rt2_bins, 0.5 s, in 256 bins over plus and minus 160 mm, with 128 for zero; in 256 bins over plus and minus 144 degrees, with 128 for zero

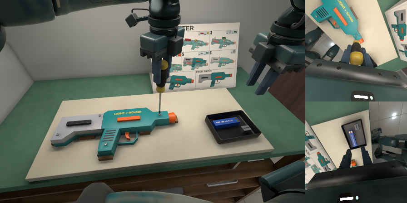R 317 -394 221, 0 0 -100, -98 20 0, 30. L 432 -165 230, 1 0 -100, 49 -87 1, 29. Base. Head -19 43. Camera 108 -27 460, 69 -24 -68, -33 -95 0

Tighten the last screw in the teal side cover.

0 128 128 128 128 128 128 186 128 127 123 128 128 152 254 128 128 128 128 128
